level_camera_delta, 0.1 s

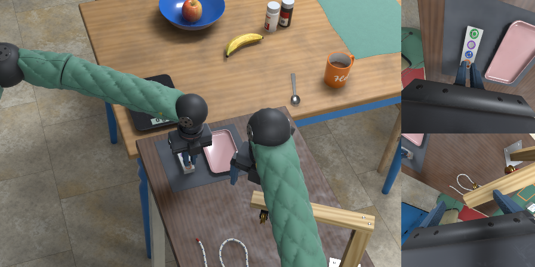R 170 1234 881, 0 100 0, 89 0 -45, 110. L 15 1475 1147, 0 100 0, 95 0 32, 10. Camera 1518, 2 76 65, 100 -3 0

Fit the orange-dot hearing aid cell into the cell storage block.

R500500500500500500500 L498503498500500500490
